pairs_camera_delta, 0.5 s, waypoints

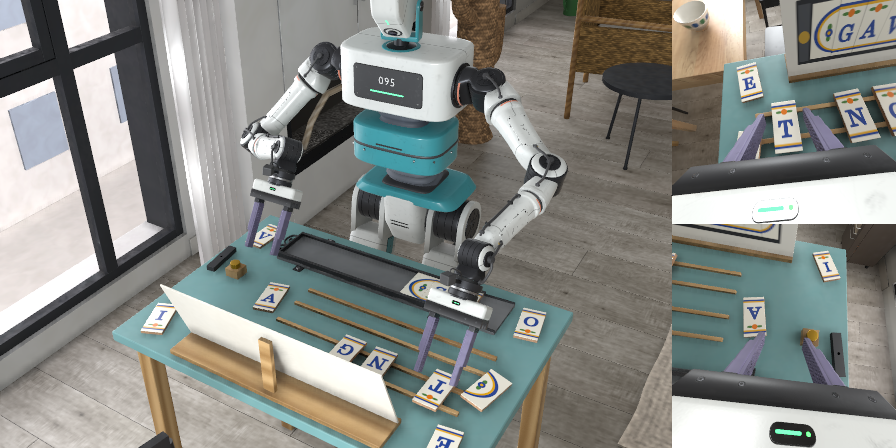R -191 59 1979, -27 96 3, -84 -25 48, 70. L 210 310 1593, -32 95 -1, -83 -27 49, 70. Base. Camera 1168, -4 -85 -52

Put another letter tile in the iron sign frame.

R: position x=+0 y=+0 z=+0 | L: position x=+2 y=+28 z=+19 rotation rx=-0.2 ry=-0.5 rz=-0.2 | base forward=+0 left=+0 turn_left=+0.0
